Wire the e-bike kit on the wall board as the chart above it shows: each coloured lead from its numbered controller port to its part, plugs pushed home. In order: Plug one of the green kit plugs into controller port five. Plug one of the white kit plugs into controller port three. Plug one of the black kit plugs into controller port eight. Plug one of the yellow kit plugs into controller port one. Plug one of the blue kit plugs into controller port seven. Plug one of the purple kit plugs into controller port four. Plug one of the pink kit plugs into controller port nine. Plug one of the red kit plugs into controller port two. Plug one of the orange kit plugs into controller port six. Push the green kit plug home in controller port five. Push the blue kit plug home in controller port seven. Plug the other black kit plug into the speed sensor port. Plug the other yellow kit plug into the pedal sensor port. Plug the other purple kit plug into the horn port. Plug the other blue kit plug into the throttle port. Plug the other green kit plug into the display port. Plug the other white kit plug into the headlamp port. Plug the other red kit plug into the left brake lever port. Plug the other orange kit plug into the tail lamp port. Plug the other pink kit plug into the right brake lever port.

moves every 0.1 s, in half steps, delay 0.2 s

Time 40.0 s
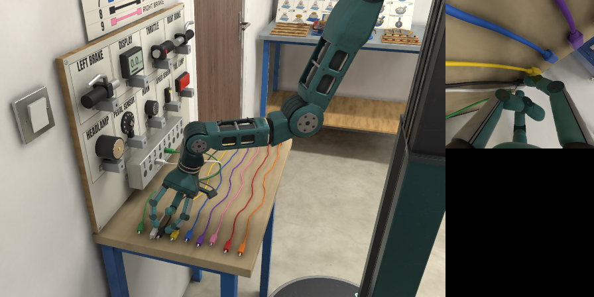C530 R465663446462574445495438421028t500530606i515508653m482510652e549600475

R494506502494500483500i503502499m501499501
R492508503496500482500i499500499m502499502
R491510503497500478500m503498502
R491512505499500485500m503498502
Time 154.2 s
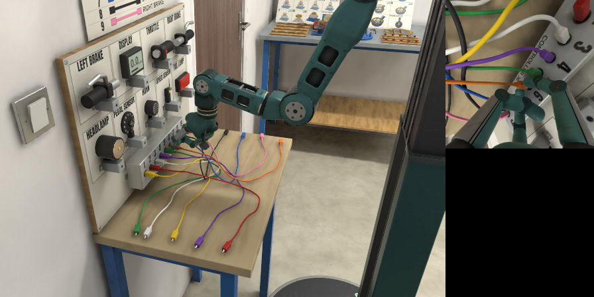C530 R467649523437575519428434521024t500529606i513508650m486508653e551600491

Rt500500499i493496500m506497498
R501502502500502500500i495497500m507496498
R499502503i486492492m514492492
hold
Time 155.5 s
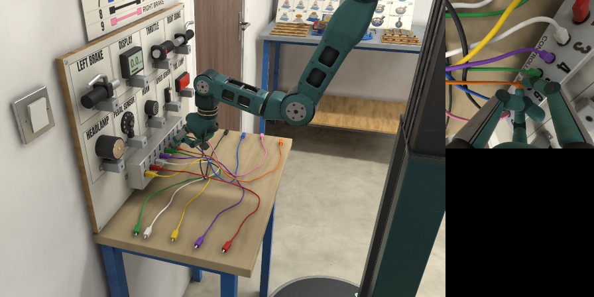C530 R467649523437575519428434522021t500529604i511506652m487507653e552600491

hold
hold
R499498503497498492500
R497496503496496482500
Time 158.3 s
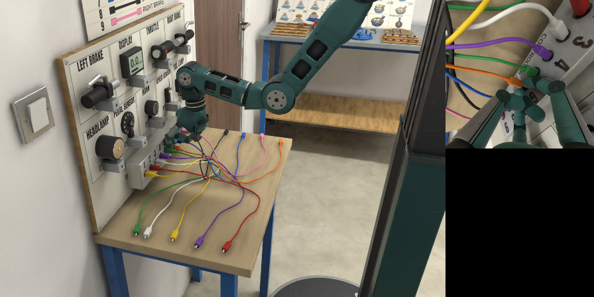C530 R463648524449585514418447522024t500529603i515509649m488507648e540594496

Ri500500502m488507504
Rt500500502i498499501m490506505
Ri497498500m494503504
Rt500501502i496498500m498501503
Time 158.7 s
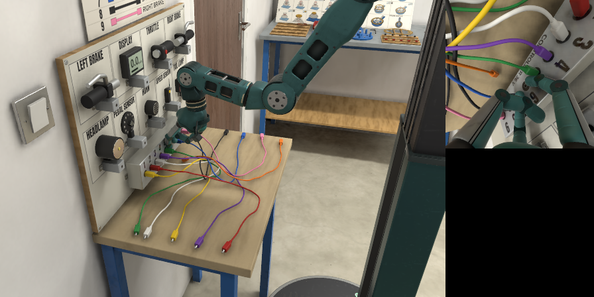C530 R464648524449585514418447523029t500529604i517510651m483510648e540594496

Rt500501502i498499499m501499502
Ri500500499m503498502
R494500502i502501500m504498501
R506492498501500504500i502501500m504498499
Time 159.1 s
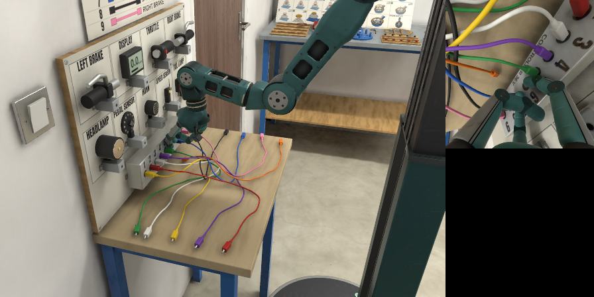C530 R464648524449585514419447523027t500530606i514508651m483510651e540594496

R521482493503502508500m502499497
R539476485504508513500m500500498
R551474481506516517500i500500501m498501501
R557486475503522516500
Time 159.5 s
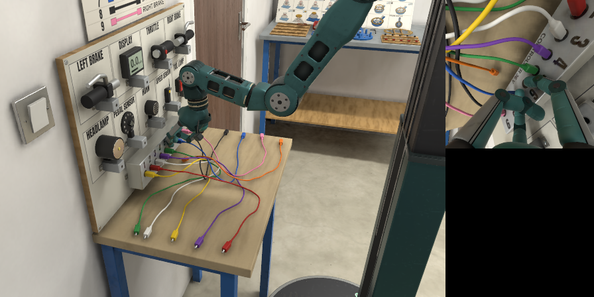C530 R466645523446583516421444523025t500530607i515509651m487507650e546598493

R557498475497526511500m498501502
R547504476496526508500i500500501m499500502
R534504482495522504500
R525504487494514502500
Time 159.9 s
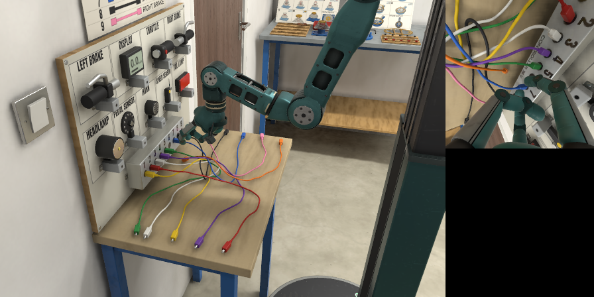C530 R478643518442577527432436536027t500530606i516509652m484509652e560603487

R518502492496510501500
R509500497
R504500499
hold
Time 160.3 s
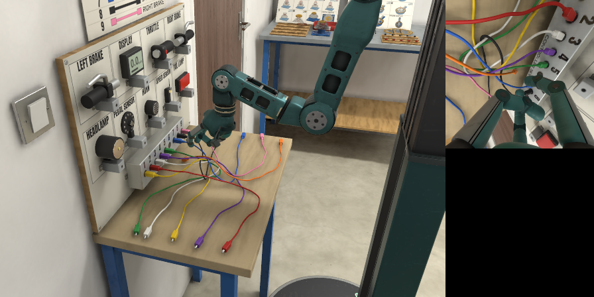C530 R482643516443577530436436543027t500530607i516509652m484509653e564604486

hold
hold
R500502500
Re504486499
Re506474498
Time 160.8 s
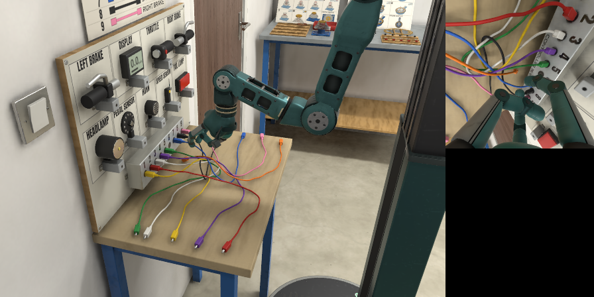C530 R482643516443577530436436543027t500530607i516509652m484509653e564604486

Re508466497
Re508466497
R500500500e506468498
Re504474499
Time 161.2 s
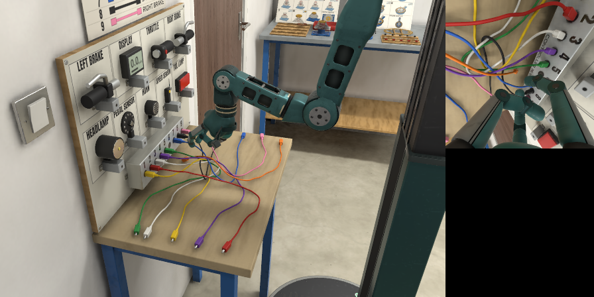C530 R482643516443577530436436543027t500530606i516509652m484509653e566598485

R500498500
hold
R500500500
hold
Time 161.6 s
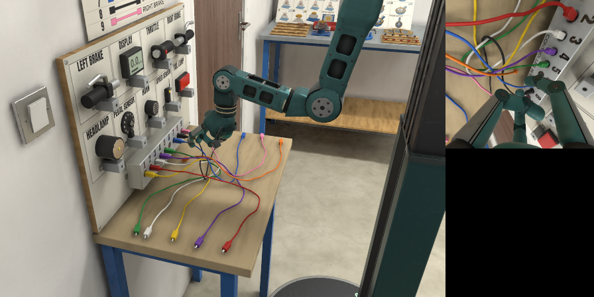C530 R482643516443577530436436543027t500530607i516509652m484509653e566595485

hold
hold
R496504501497500492500
R493510504494500483500
R489518506491502473500
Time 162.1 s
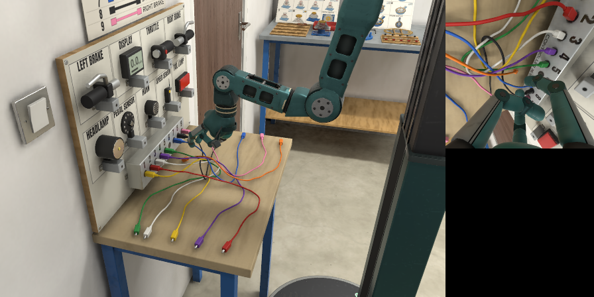C530 R482643516443577530436436543027t500530606i516509652m484509653e565595485

R487524506490502470500
R487532506488504470500
R491538505487506473500
R497536503486506477500
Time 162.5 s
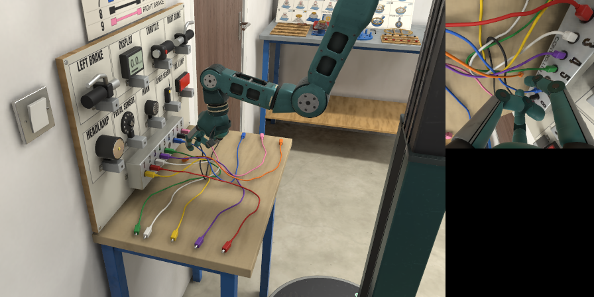C530 R481648517458587525426451547027t500530606i516509652m484509653e552591490

R499526503487506481500
R499520503491506486500
R498516501495504491500
R500510500
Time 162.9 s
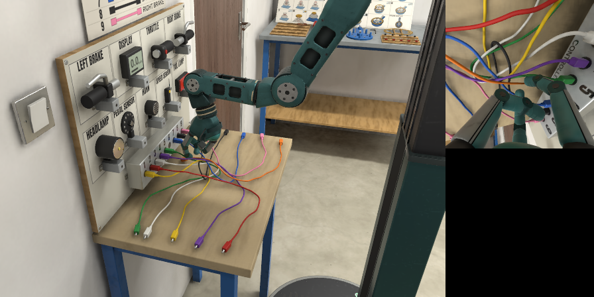C530 R480655518473595518423468554027t500530607i516509652m484509653e542586494

hold
hold
R503510501
R503518503499502498500
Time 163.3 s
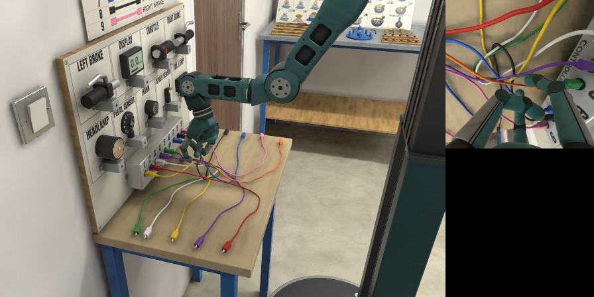C530 R480656518476596517422470556027t500530606i516509652m484509653e541586495

R504520505
R501516504
hold
hold
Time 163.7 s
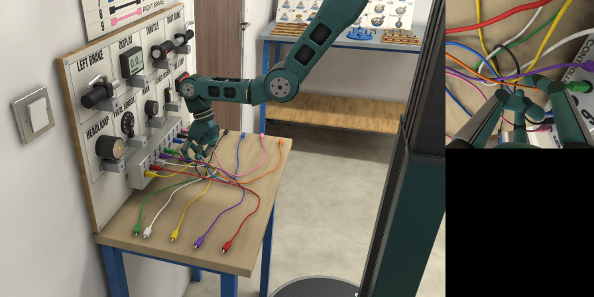C530 R481659519477596517423471556027t500530607i516509652m484509653e541585495

hold
hold
hold
hold
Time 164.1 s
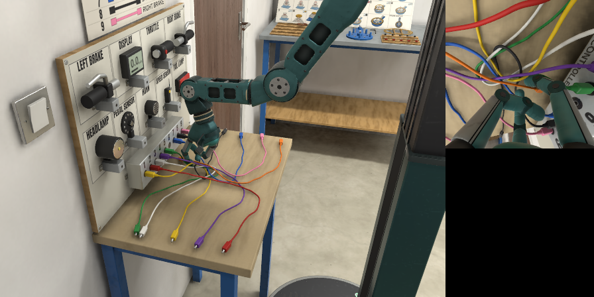C530 R481660519477596517423471556027t500530606i516509652m484509653e541585495

hold
R500502500500498500500
R497508505500490500500
R495514510500480500500
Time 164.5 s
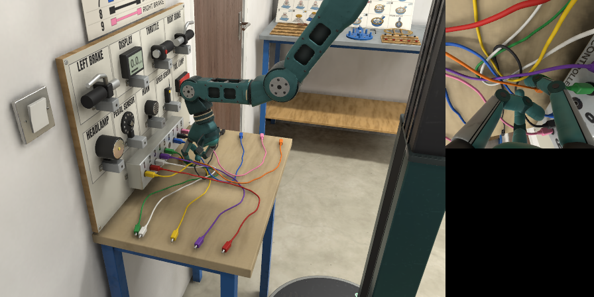C530 R481660519477596517423471556027t500530607i516509652m484509653e541585495

R492516513500478500500
R491514511500480500500
R494508506500488500500
R499504503
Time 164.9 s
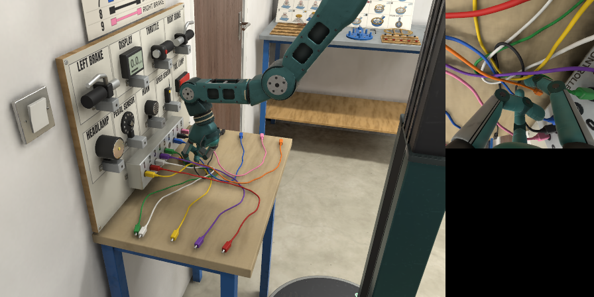C530 R479662521474596513415471545027t500530606i516509652m485509653e538583497

hold
hold
Ri493496500m507496499
Ri486492492m514492492
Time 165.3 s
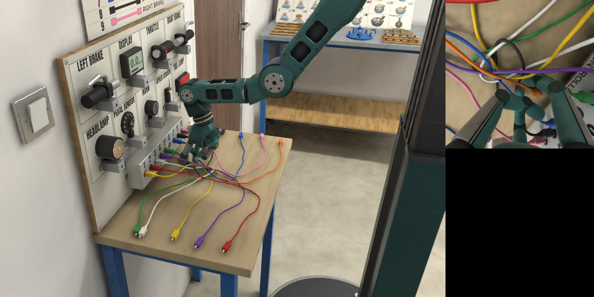C530 R479663521474596513415471543027t500530606i516509652m485509653e538583497

Ri486492492m514492492
Ri487492491m513492491
Ri487493491m513493491
hold
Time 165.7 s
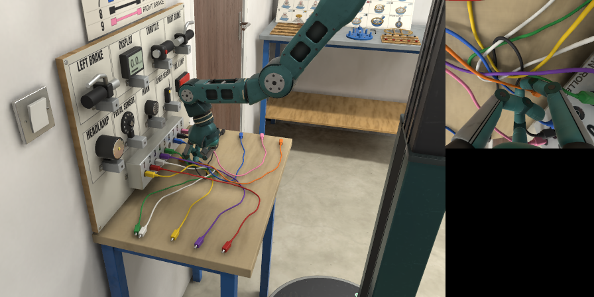C530 R479663521474596513415471543015t500530607i508505649m493504649e538583497

hold
Ri487493491m513493491
Rt500499497
hold
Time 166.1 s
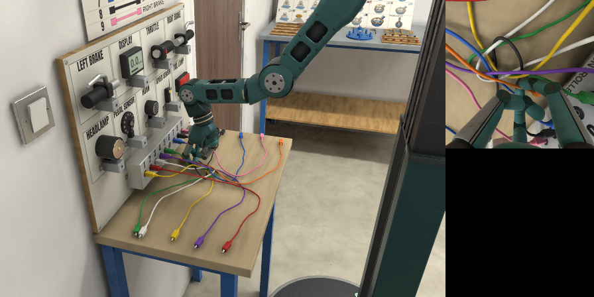C530 R479663521474596513415471543014t500529605i508504649m493504648e538583497

hold
R503488497
R508474493501498502500
R515464489503498508500
R520460485506496513500t500500501
R526456483509494520500t500500502
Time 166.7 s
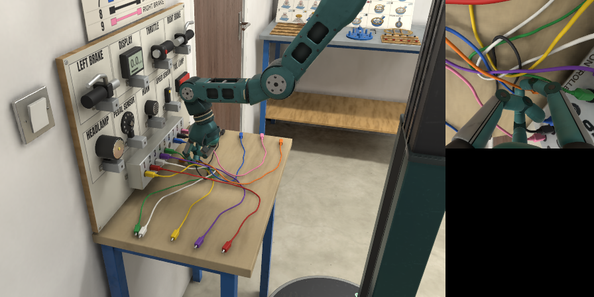C530 R480660520473595513415470542014t500529604i508504649m493504648e542586495

R528454484511492528500t500501502m513493491
R530452484511488528500i487493491
R530450482513484525500t500500498
R527448480512480523500
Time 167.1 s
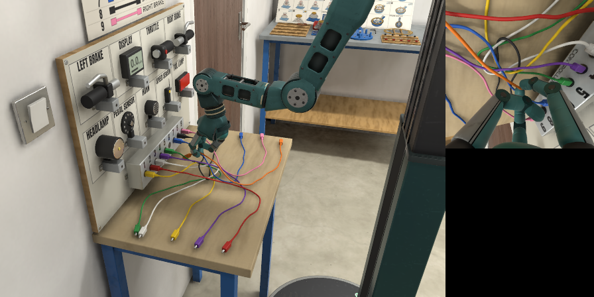C530 R485650517458589518419454536014t500529606i507504648m493504648e558593488

R525450479511480521500t500499498m513493491
R520456483509482516500
R516464486508484512500
R511474490507486508500t500500501
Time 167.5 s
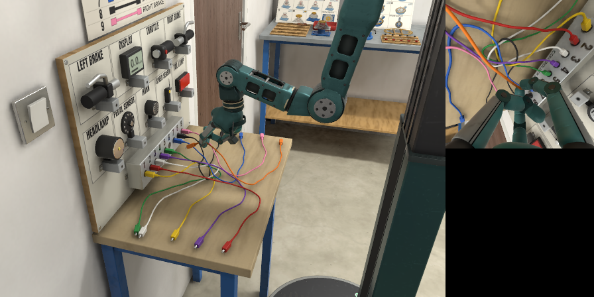C530 R490639513442580518423440521013t500529603i508504648m493504648e571596483

R508482491504490505500
Rt500501502
Rt500501502
hold
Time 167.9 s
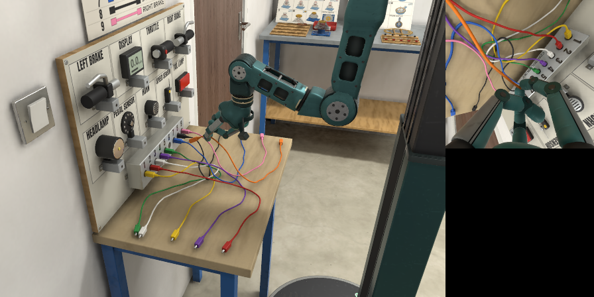C530 R492634510437576516425435512013t500529604i508504648m493504648e575596482

Rt500499498
hold
R501498496503496501500
R502496487503488501500
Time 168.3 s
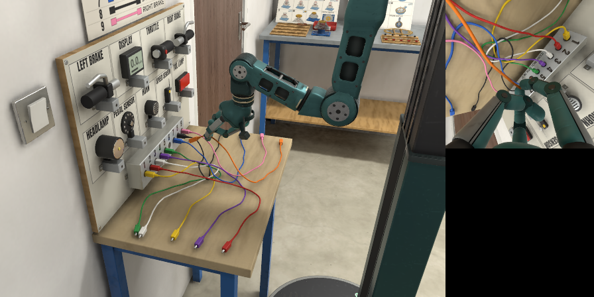C530 R492634510437576516425435512014t500529605i508504648m493504648e575596482

R504494475504478501500
R505492465506470500500t500500501
R505492458508464499500m513493491
R503492459508462499500t500501502
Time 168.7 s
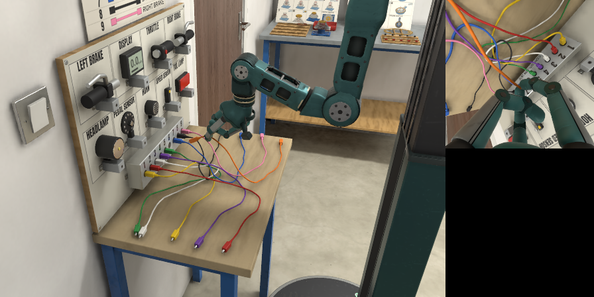C530 R493633507435575511424435502013t500528603i508504648m493504648e577596481

R503494459508464497500t500501502
R503496459506464498500
R501500458505462496500t500500498
R501502458505462496500t500499497m513493491
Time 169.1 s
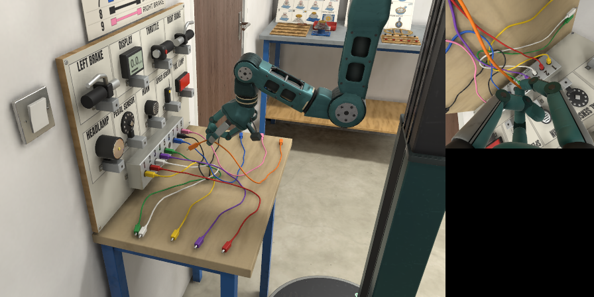C530 R493632498435576498426436479014t500529606i508504648m494504648e579596480

R499504458505462496500
R499506458504464494500
R496508457504464492500
R496512455504462492500t500500501
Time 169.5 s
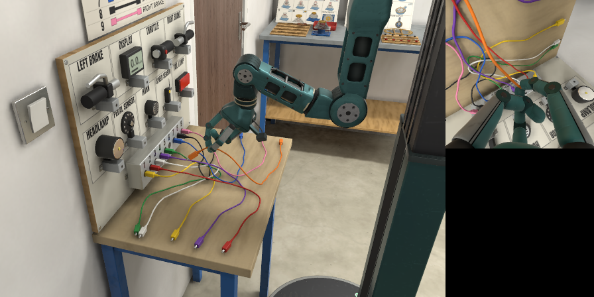C530 R493632489439578484433439458013t500529603i508504648m494504647e578596480

R496516455504462492500
R496520457503464489500t500501502
R494524458500466487500t500501502
R492530456499466484500
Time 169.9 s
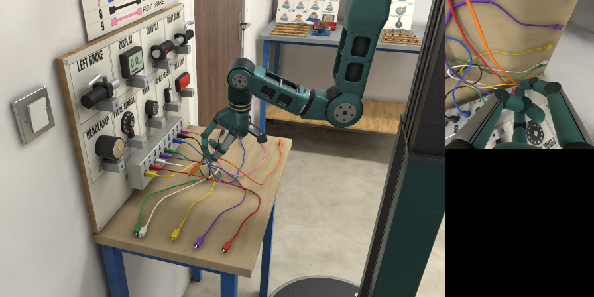C530 R493635479450582471443444439013t500529604i508504648m494504647e574596481

R492542458498468482500t500499498m512493491
R491554461496472482500
R492568469492474490500
R495580478485478501500
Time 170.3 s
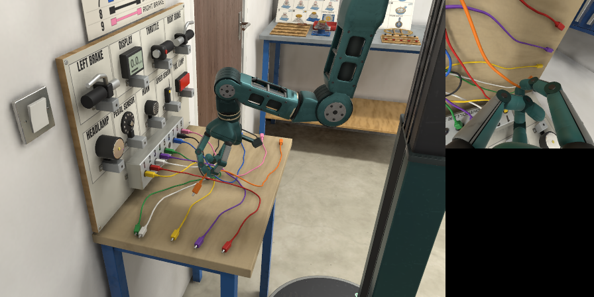C530 R492643470468586461452450428013t500529604i507504648m494503647e566595480

R501578491482484508500
R506566506482492510500t500500501
R507550515486498509500t500501501
R507536515490502508500t500501502i487493491
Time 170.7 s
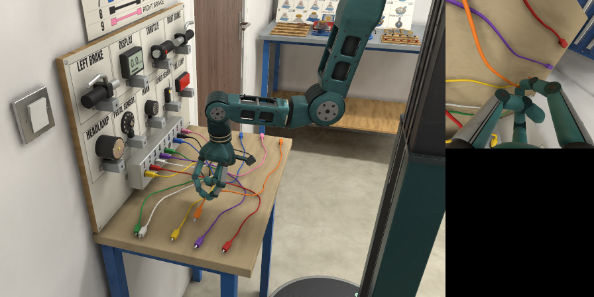C530 R491660466474581447464441428012t500528603i507504648m494503647e565595481

R505522509493502504500t500501502
hold
R501502502t500499498
R500500500
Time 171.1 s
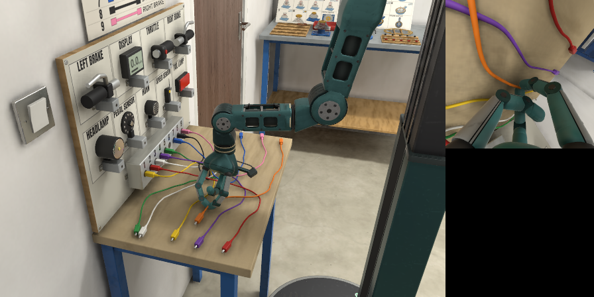C530 R492665468471577443466436432013t500529606i507504648m494503647e567595482

hold
hold
hold
Rt500501501i509505505m490506506
Ri510506505m489507506
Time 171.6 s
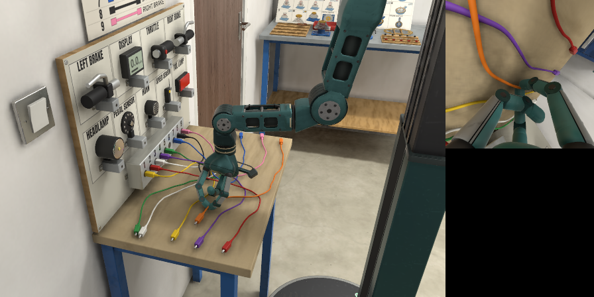C530 R492665468471577443466436431012t500528603i507504648m494503647e567595482

Rt500501502
Rt500500502
hold
Rt500499498
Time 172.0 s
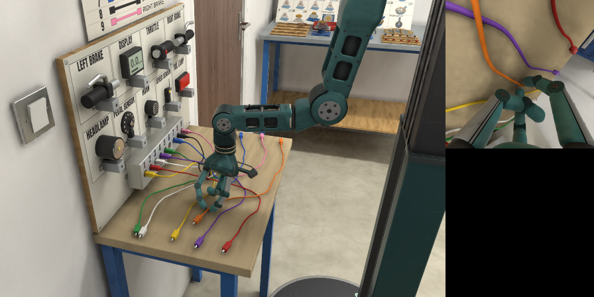C530 R492665468471577443465436431027t500529605i516509652m484509652e567595482

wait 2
Rt500500499
hold
Rt500500501
hold
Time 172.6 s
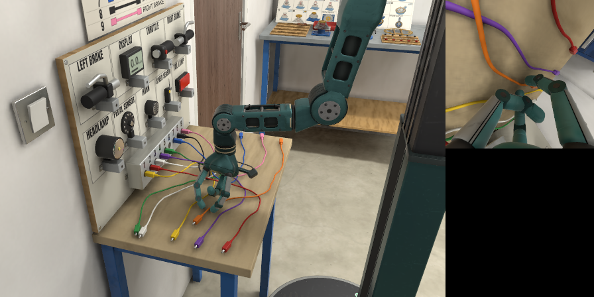C530 R492665468471577443465436431028t500529603i517510653m483510652e567595482

R500496500t500501502
R500482500t500501502
R499464498t500501502
R492456484500508500500
R485460467500516500500
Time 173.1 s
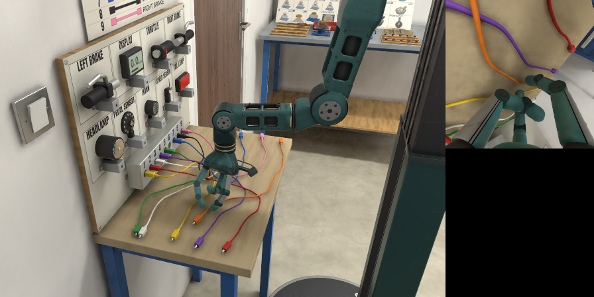C530 R492661468471577443465436431029t500530606i517510653m483510653e568595482

R480476460500518500500
R481494462498518501500
R485504469498514501500
R490504478498510501500
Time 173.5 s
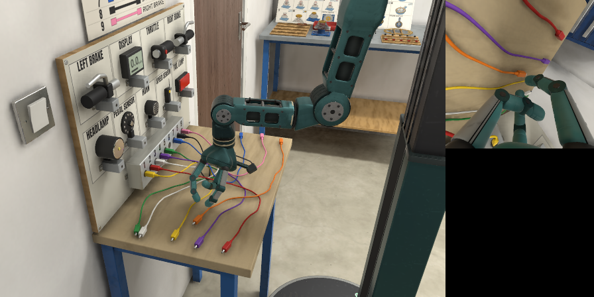C530 R488656461464577447458436436029t500530606i517510653m483510653e567595480

R494500489500506500500
hold
hold
hold
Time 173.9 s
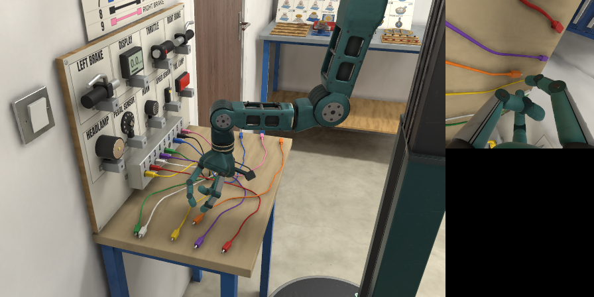C530 R487656458461577449454436438029t500530606i517510653m483510653e567595480

R496512499497486499500
R492524501497476499500
R492532501500480500500
R498534501
R502528499
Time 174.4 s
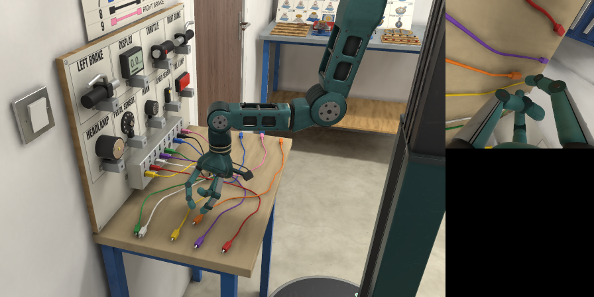C530 R486659458467576444461435435029t500530606i517510653m483510653e563594480

R502520499
R500512500
R500508500
hold
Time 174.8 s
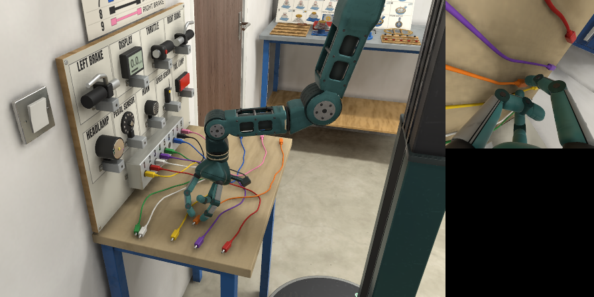C530 R486665458468576444462436434029t500530606i517510653m483510653e562594480

hold
hold
Ri493496500m507496500
Ri486492492m514492492
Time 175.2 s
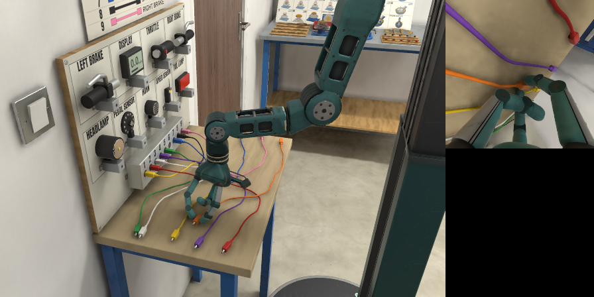C530 R486665458468577444462436434029t500530606i517510653m483510653e562594480

Ri486492492m514492492
Ri486492492m514492492
Ri487492492m513492492
hold
